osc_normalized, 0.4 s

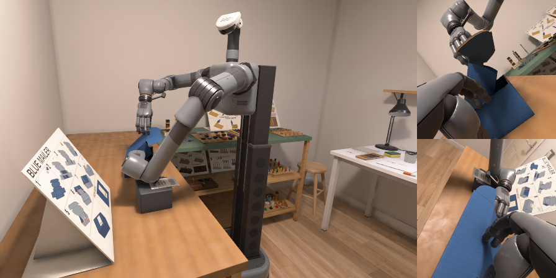R 466 -41 194, -4 -16 -99, 25 95 -16, 64, tips 16 7 123, 27 88 125, 6 87 125, -16 87 121. L 511 145 62, -1 -62 -78, 4 78 -62, 64, tips 16 -6 124, 27 -85 125, 6 -88 125, -16 -87 121. Base. Camera 521 1146 452, -29 -92 -25, -95 29 4

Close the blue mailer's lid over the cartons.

[-0.090, -0.034, -0.092, -0.014, 0.003, -0.030, -0.34, 0.000, 0.000, 0.000, 0.000, 0.000, 0.000, 0.000, 0.000, 0.000, 0.000, 0.000, 0.000, 0.000, -0.001, 0.002, 0.000, 0.000, 0.000, -0.01, 0.000, 0.000, 0.000, 0.000, -0.004, 0.006, 0.000, 0.000, 0.000, 0.000, 0.000, 0.000, 0.000, 0.000, 0.000]
